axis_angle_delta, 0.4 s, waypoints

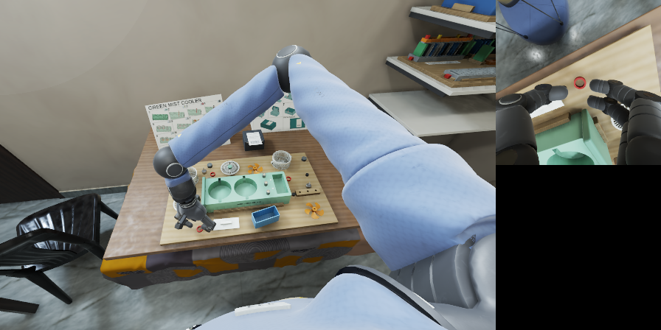R 527 59 863, 0 0 -100, 65 76 0, 32, tips 0 -28 159, 15 27 161, -15 26 161. Base. Head -18 47. Camera 133 -27 1598, 65 -21 -73, -30 -95 0

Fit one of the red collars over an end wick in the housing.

position: 0.4 0.2 -4.3; gripper: 3.2; thumb: 0.0 0.0 0.0; index: 0.0 0.0 0.0; middle: 0.0 0.0 0.0
base: 0.0 0.0 0.0
